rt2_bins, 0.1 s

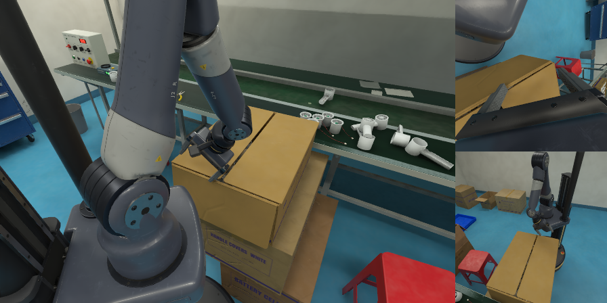R 204 236 919, -41 40 -82, -59 56 58, 110. Camera 159 -309 1381, 19 77 -61, 97 -25 -1

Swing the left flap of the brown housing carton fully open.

0 128 128 132 128 128 128 0
